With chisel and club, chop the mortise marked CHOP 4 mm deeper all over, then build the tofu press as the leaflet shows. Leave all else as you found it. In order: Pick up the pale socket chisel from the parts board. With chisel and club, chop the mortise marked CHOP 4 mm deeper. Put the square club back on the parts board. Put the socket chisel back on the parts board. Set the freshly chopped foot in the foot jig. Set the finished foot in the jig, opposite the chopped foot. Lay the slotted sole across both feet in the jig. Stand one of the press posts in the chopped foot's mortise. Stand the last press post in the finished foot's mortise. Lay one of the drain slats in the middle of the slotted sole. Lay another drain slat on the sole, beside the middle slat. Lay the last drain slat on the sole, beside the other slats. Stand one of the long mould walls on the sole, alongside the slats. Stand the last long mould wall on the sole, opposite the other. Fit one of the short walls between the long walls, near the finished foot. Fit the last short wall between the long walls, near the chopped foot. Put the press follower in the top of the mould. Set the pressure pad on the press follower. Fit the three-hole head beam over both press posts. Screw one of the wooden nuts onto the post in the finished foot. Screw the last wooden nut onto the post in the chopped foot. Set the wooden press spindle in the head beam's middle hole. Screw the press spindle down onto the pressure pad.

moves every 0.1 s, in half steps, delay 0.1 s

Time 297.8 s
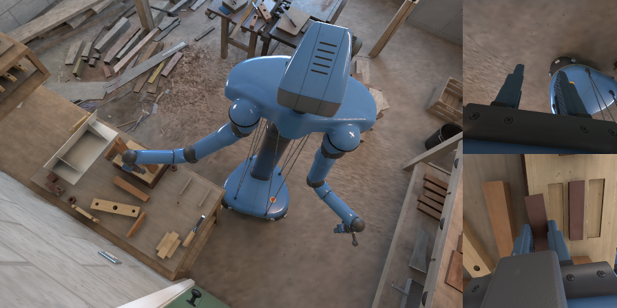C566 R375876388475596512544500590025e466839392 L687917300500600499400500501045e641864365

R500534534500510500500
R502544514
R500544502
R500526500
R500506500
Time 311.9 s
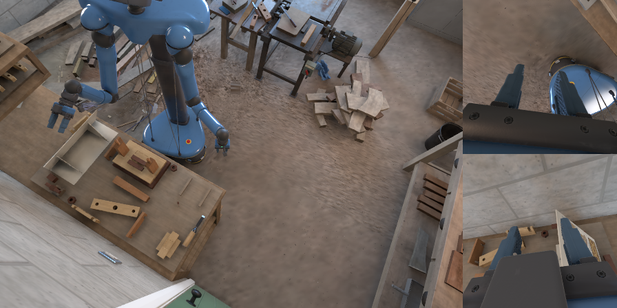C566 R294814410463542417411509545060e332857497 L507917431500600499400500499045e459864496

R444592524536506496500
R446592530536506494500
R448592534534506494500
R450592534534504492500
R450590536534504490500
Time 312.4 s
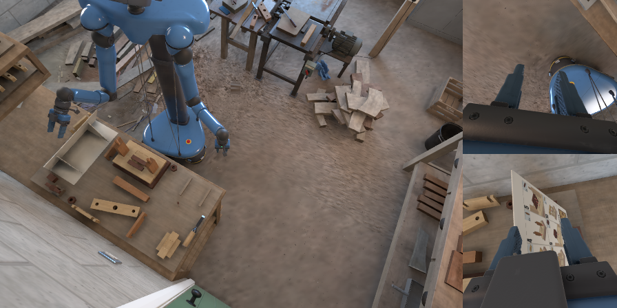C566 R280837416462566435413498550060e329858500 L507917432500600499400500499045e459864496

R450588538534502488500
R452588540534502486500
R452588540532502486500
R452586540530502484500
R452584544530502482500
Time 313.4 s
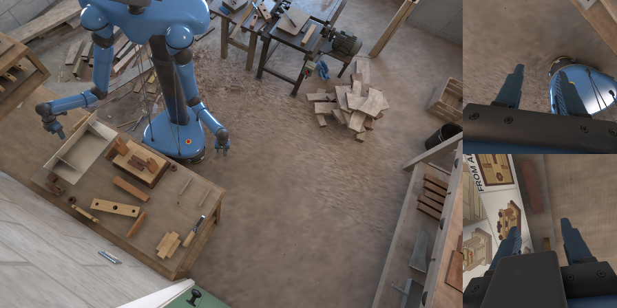C566 R254886441491599486413500550060e314854501 L507917432500600499400500499045e459864496

hold
hold
hold
hold
hold
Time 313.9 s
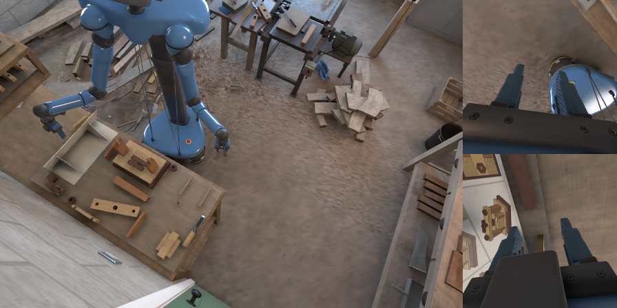C566 R254887443493599488414500550060e313853501 L507917432500600499400500499045e459864496

R490520466500496500474
R482540432500492500500
R483546420500492502500
R488542428498492502500
R496524456
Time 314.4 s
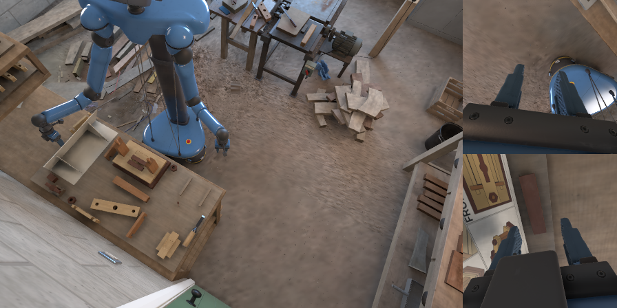C566 R250896429494599488411500546060e310848494 L507917431500600499400500499045e459864496

R500506486498498500500
hold
hold
hold
hold
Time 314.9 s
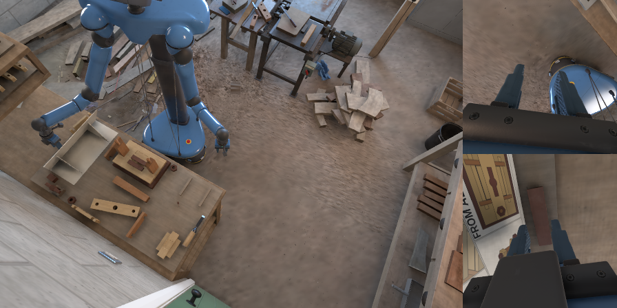C566 R250897426494599487410500544034e308846491 L507917432500600499400500499045e459864496

hold
hold
R498522500
R496546498
R496548496
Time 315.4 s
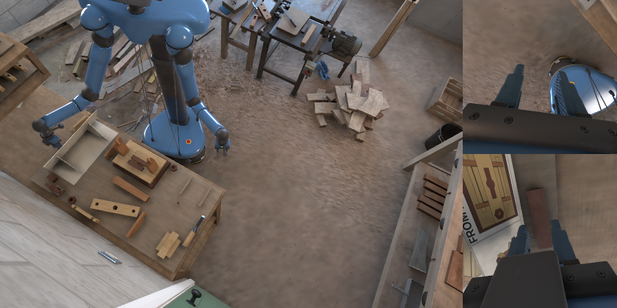C566 R250903425494599487410500544034e308846491 L507917432500600499400500499045e459864496

R498538496
R500520498
R500504500
hold
R500500502500500500466
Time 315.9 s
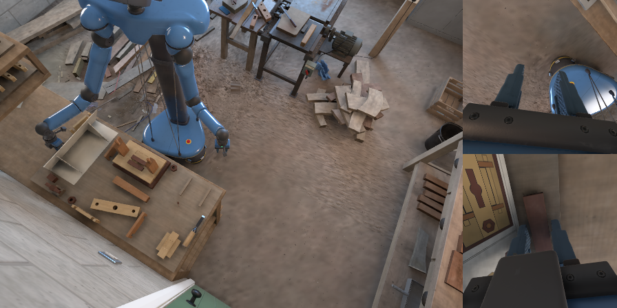C566 R249908425494599487410500544034e308845490 L507917431500600499400500499045e459864496

hold
R500500500
hold
hold
hold
hold
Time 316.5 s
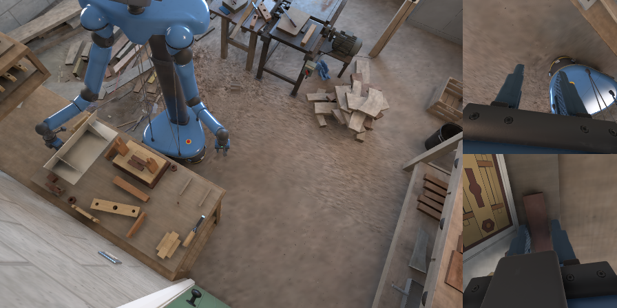C566 R249908425494599487410500544034e308845490 L507917431500600499400500499045e459864496

hold
R500498500
R500488500
R500476500
R500462500
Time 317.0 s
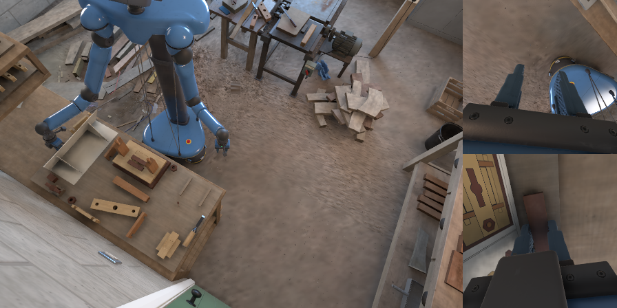C566 R249907425494599487410500544025e308845490 L507917431500600499400500499045e459864496

R500454502
R500468502
R500490500
hold
hold
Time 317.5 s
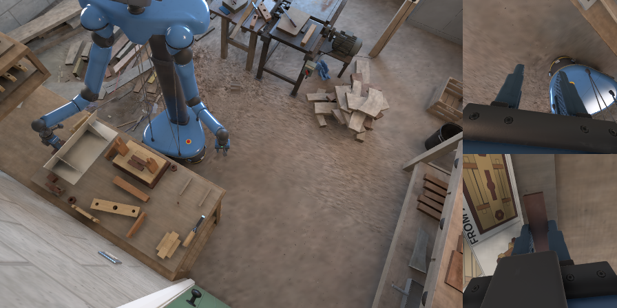C566 R249899425494599487410500544025e308845490 L507917432500600499400500499045e459864496

R500498500 L500498500
R500488500e500490500 L500490500e500490500
R500474500e500474500 L500474500e500474500
R500460500e500462500 L500460500e500462500
R500450502e500458500 L500450502e500458500
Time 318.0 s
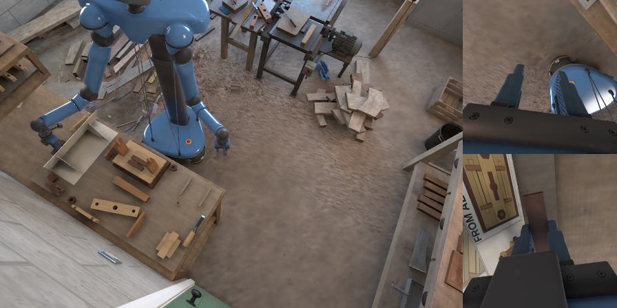C566 R249896425494599487410500544025e308843490 L507914431500600499400500499045e459862496

R500448502e500458500 L500448502e500458500
R500454502e500458500 L500456500e500458500
R500460500e500458500 L500462500e500458500
R500470500e502458500 L500468500e500458500
R500484500e502472500 L500482500e500472500
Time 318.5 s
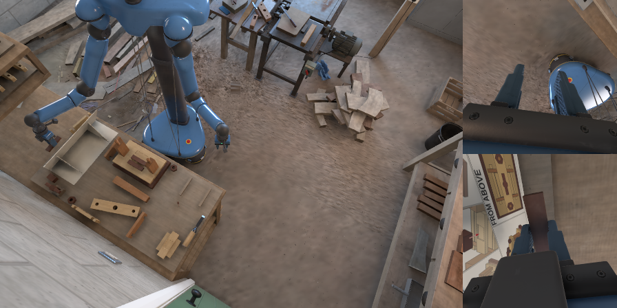C566 R249883425494599487410500544025e308831490 L507902432500600499400500499045e459850496

hold
hold
hold
hold
R508466470496498506500
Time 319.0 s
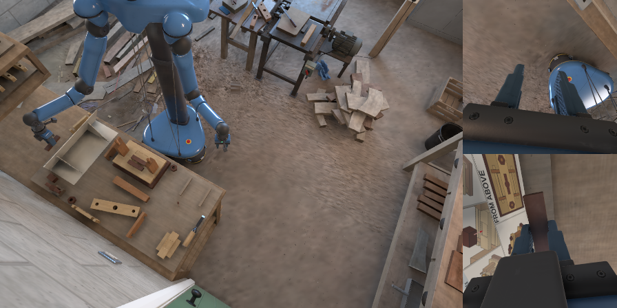C566 R249882425494599487410500544025e308828490 L507900431500600499400500499045e459847496

R514434440490496512500
R520424428488494512500 L502500500
R524426430486494510500
R528424432486494510500
R530424434486494512500
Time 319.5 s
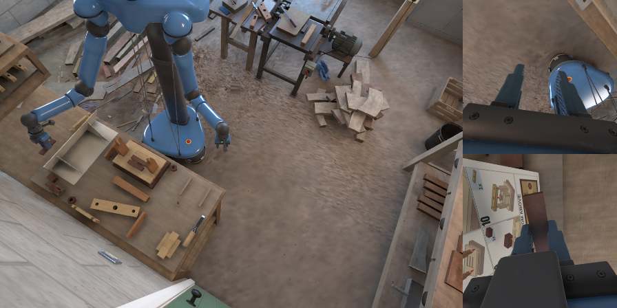C566 R254865409485596477409496541025e311825483 L507900431500600499400500499045e459847496

R534424438484494510500
R536424440484494510500
R540422442484494510500
R544422444484494508500
R546422448484494508500
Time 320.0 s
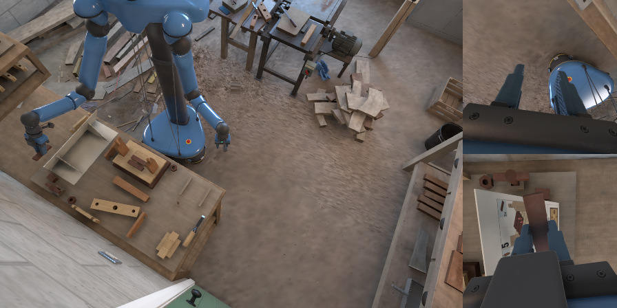C566 R264843392478590462407492536025e315822477 L507899431500600499400500499045e459847496

R550424452484494506500
R560438458488492504500
R572460462492486502500
R586494473498482498500
R594524481504478494500
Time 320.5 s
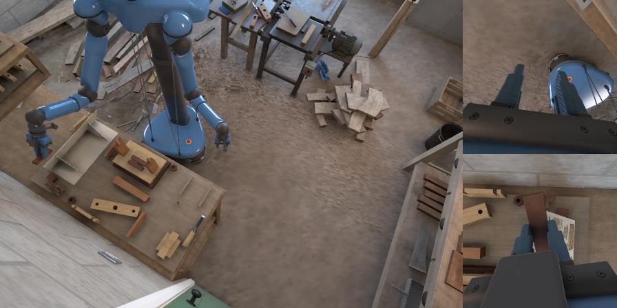C566 R281828380478584451404492528025e322820472 L507899431500600499400500499045e459847496

R598540487508474494500
R598542493508474494500
R598540497508476494500
R598538501508476494500
R598536505508474494500
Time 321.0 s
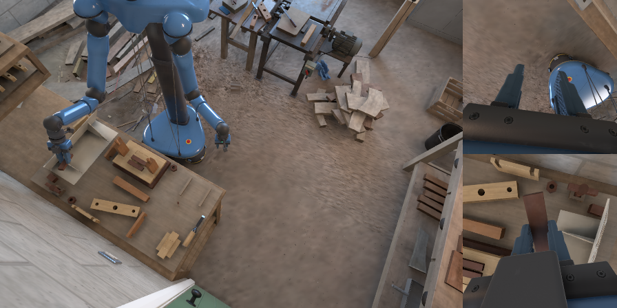C566 R308839377494589454400496506025e331824473 L507899431500600499400500499045e459847496

R598536509510474494500
R598536513510474494500
R598536517508474492500
R598536521508474492500
R596534525510474494500
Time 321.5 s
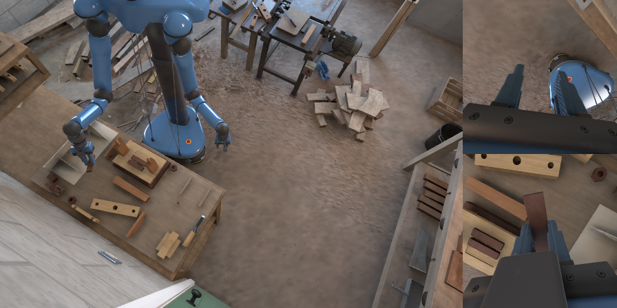C566 R335849381510592462402502481025e340828476 L507900431500600499400500499045e459847496

R596534529510474494500
R594534533508474494500
R592534537508474494500
R592532541510472494500
R590532545510472494500
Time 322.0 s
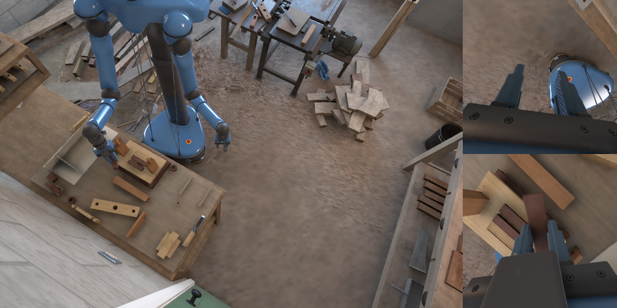C566 R359858388521594473409509460025e347831479 L507900431500600499400500499045e459847496

R586532547510472496500
R580534551508472498500
R570536548506470502500
R546540540504468508500
R522540528500468514500
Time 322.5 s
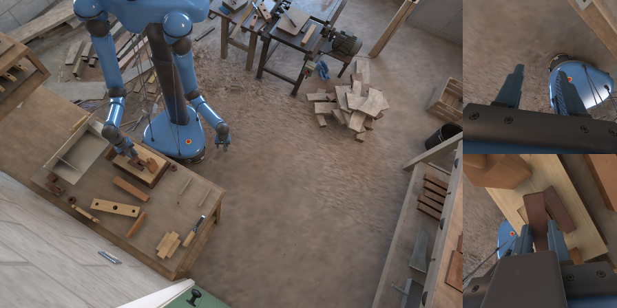C566 R383868402528595489425514435025e355834485 L507900431500600499400500499045e459847496

R508538522498470516500
R504540520498470518500
R502542520496470518500
R502544518496474516500
R502546512498484510500
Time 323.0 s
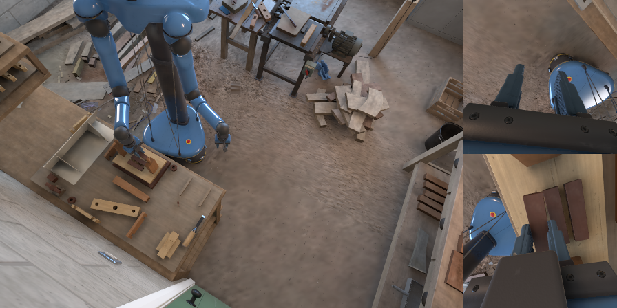C566 R385880408515599493445502416025e358836489 L507900431500600499400500499045e459847496

R500544506500494504500
R498526502500498502500
R500508500
hold
hold
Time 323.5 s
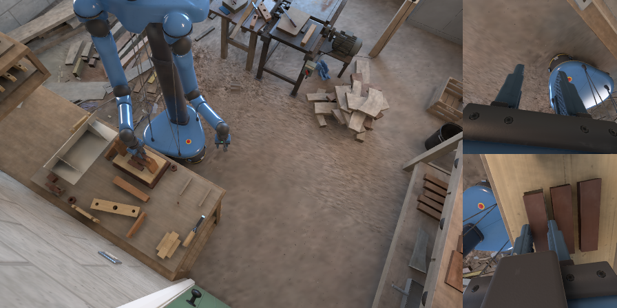C566 R385888409512599493450500413025e358837490 L507899431500600499400500499045e459847496

hold
hold
R500498500492500506500
R500496500484500514500
R500496500482498516500
R500498500484498516500
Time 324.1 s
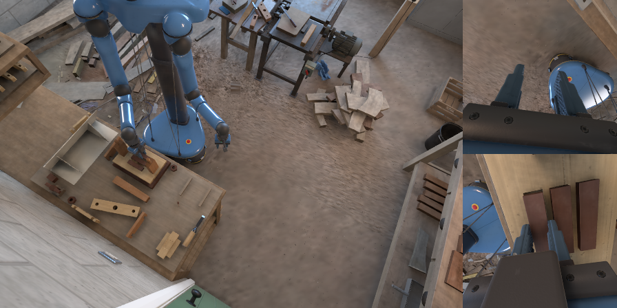C566 R385887409507599487450492414025e358838493 L507900431500600499400500499045e459847496

R500504500490500510500
R500508500
R502506498
R504502498498500498500
R504502500496500496500
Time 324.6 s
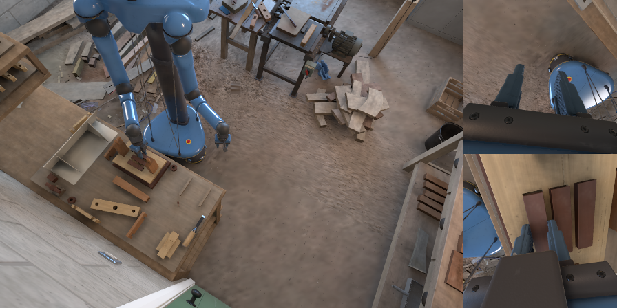C566 R385888409500598480452482414025e359839496 L507899431500600499400500499045e459847496

R502502504496500494500
R502500504500500494500
R500500502504500496500
R500502500512500492500
R500504500518500490510
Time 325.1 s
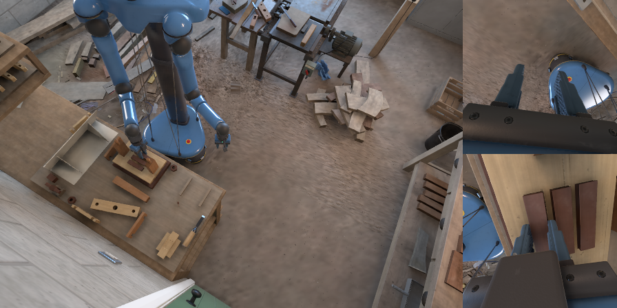C566 R385888409504598480451485414025e358839496 L507899431500600499400500499045e459847496

R500502502514500492505
R502500504
R502500504
R502498504
R500486502
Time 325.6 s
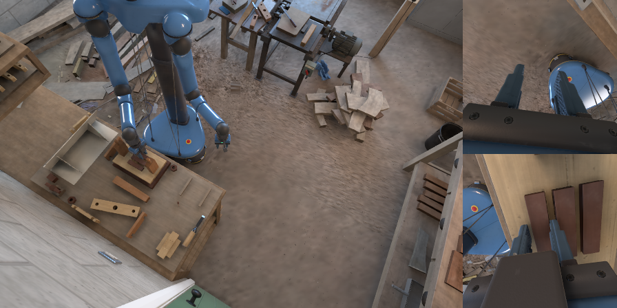C566 R386889409509599488450494414030e358838493 L507900431500600499400500499045e459847496

R500476500502500500500
R500460500506500496500
R500452502510500494500
R500468502508500496500
hold
